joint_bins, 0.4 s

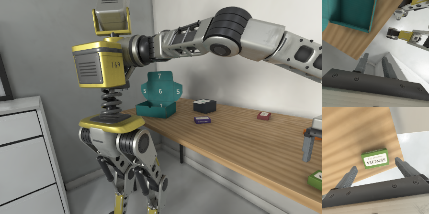R joints 89 126 -121 58 109 -64 -35, -50 -730 63, 0 0 -100, -61 -79 0, 109. L joints 77 61 -73 140 91 -98 -13, 288 201 202, -1 0 -100, -100 0 1, 40. Torso joints 425. Base. Camera -520 -507 326, 85 46 -25, 46 -89 -6

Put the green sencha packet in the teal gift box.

158 121 97 109 128 137 121 252 128 128 128 128 128 128 128 93 128 128 128 128
